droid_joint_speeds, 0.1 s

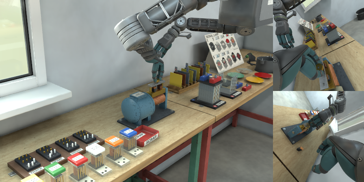R joints 29 35 -43 91 76 -58 -82, 540 -112 246, 39 11 -91, -17 98 4, 46, tips 15 16 124, 21 77 125, 4 77 125, -12 78 122. L joints 45 47 -82 105 73 -41 -31, 401 79 193, -1 0 -100, -16 99 0, 22, tips 15 -29 124, 22 -65 126, 4 -67 126, -12 -60 122. Torso joints 616. Base. Camera -537 1266 707, 63 -69 -36, -74 -68 2

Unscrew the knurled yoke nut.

[0.00, 0.01, 0.00, 0.02, 0.00, -0.01, 0.01, 0.52, 0.000, 0.000, 0.000, 0.000, 0.000, 0.000, 0.000, 0.000, 0.000, 0.000, 0.000, 0.000, -1.25, -0.16, 1.15, 0.46, -2.01, -0.51, 2.15, 0.92, 0.002, 0.024, 0.003, -0.002, -0.010, 0.002, 0.000, 0.000, 0.000, 0.000, 0.000, 0.000, -0.006, 0.000, 0.000, 0.00]
